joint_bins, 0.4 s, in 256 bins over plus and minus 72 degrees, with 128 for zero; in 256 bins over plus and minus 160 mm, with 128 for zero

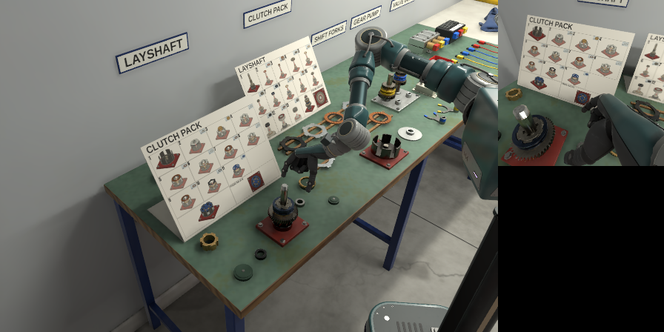R joints 100 42 -121 124 -146 73 -31, 534 -85 109, 30 36 -88, 77 -64 0, 55, tips 15 -1 125, 15 94 125, 6 44 74, -10 40 66, -22 39 60. Torso joints 733. Base. Camera 573 883 930, 8 -78 -62, -100 -10 -1

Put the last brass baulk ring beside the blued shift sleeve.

121 137 124 133 124 147 150 145 128 128 128 128 128 128 128 128 128 128 128 128 128 128 128 129 128 128 128
